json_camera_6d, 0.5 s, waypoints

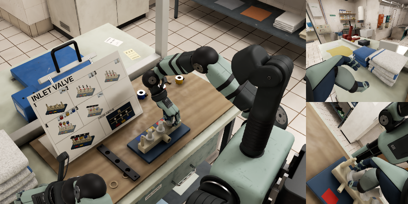R 73 77 1364, -1 73 68, 77 44 -47, 27, tips 10 20 104, 20 58 105, 5 60 105, -8 34 52. L -324 243 900, -32 10 94, 89 -31 34, 44, tips 13 -11 104, 19 -67 105, 5 -68 105, -8 -33 56. Camera 1060, 0 -73 -68
{"right": {"position": [0.073, 0.077, 1.364], "rotation": [0.643, -0.517, 0.566, 0.766, 0.441, -0.467], "gripper": 0.027, "thumb": [0.010, 0.020, 0.104], "index": [0.020, 0.058, 0.105], "middle": [0.005, 0.060, 0.105], "ring": [-0.008, 0.034, 0.052]}, "left": {"position": [-0.324, 0.243, 0.900], "rotation": [-0.322, -0.947, -0.011, 0.891, -0.307, 0.336], "gripper": 0.044, "thumb": [0.013, -0.011, 0.104], "index": [0.019, -0.067, 0.105], "middle": [0.005, -0.068, 0.105], "ring": [-0.008, -0.033, 0.056]}}

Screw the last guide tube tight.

{"right": {"position": [0.073, 0.077, 1.364], "rotation": [0.805, -0.396, 0.442, 0.594, 0.554, -0.584], "gripper": 0.012, "thumb": [0.016, 0.044, 0.097], "index": [0.018, 0.045, 0.101], "middle": [0.004, 0.046, 0.100], "ring": [-0.008, 0.034, 0.048]}, "left": {"position": [-0.324, 0.243, 0.900], "rotation": [-0.323, -0.946, -0.011, 0.890, -0.307, 0.336], "gripper": 0.044, "thumb": [0.013, -0.010, 0.104], "index": [0.019, -0.067, 0.105], "middle": [0.005, -0.068, 0.105], "ring": [-0.008, -0.033, 0.056]}}
